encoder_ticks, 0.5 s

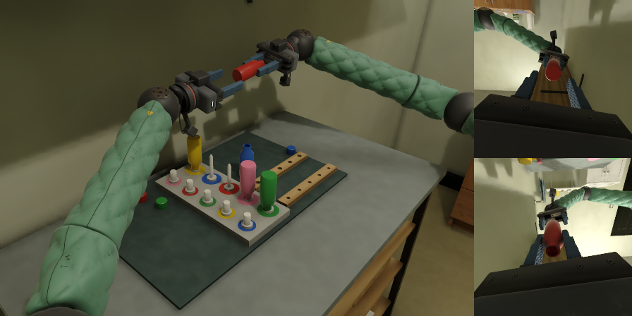R joints 68 51 -53 89 -31 64 -77, 854 -233 294, 0 100 -9, -98 -2 -18, 36. L joints 76 28 -70 89 -28 35 -81, 854 -136 287, -1 -100 4, 98 -1 18, 58. Torso joints 588. Base. Camera 236 523 610, 57 -64 -51, -74 -67 1
2820,2632,1449,3056,1693,2771,1174,36,2918,2369,1252,3065,1729,2441,1127,58,588,0,0,2048

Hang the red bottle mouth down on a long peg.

2813,2630,1455,3057,1706,2765,1175,33,2904,2366,1267,3070,1737,2427,1121,58,588,0,0,2048
